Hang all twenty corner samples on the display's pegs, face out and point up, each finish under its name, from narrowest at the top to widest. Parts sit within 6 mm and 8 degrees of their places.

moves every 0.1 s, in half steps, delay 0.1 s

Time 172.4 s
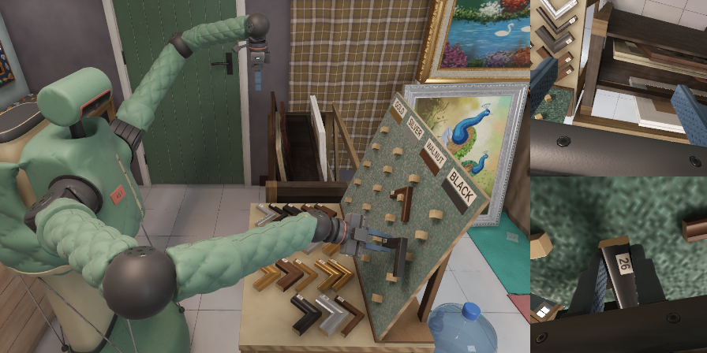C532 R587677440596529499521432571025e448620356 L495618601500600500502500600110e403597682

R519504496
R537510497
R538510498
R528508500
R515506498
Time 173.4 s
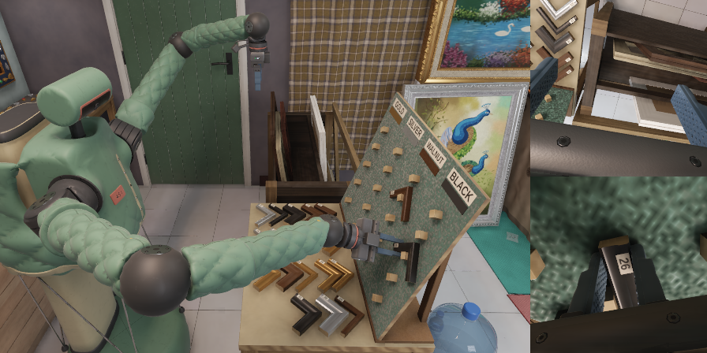C532 R596681440596529499521432570025e453623360 L495618601500600500502500600110e403597682

hold
hold
hold
R494496497
R476492498499500503500
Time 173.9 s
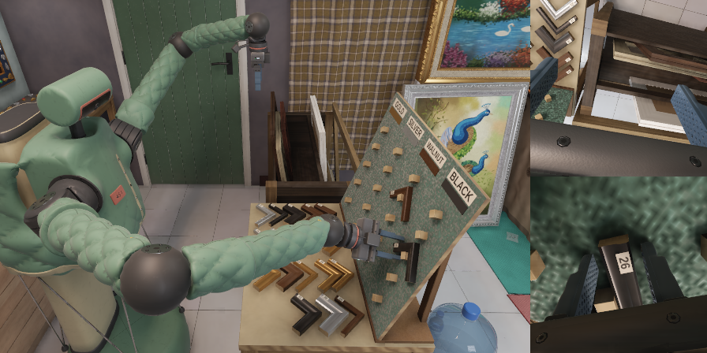C532 R596681440595530499522432570043e453622361 L495618601500600500502500600110e403597682

R453490499501500509500
R436504500500500521500
R427526498500500532500
R428540500500500539500
R433552500500500539500
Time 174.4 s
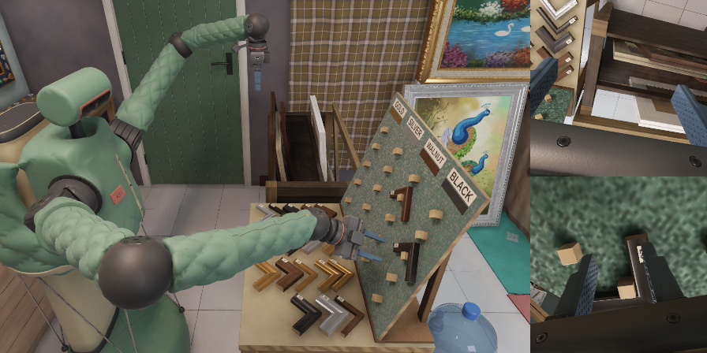C532 R581684440589546499533437570043e447615358 L494618601500600500502500600110e403597682

R434556501500500539500
R433556500500500539500
R433554500502500538500
R433552500502500538500
R433550500500500539500
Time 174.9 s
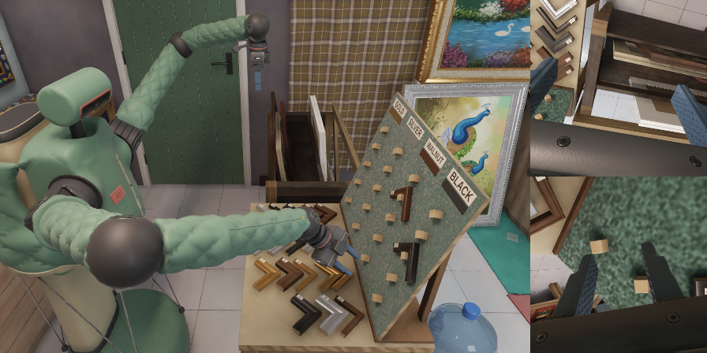C532 R563700440566575500554453570043e444605360 L495618601500600500502500600110e403597682

R431552501500500539500
R429552502500500539500
R428552500500500539500
R427550498500500539500
R427548498500500539500
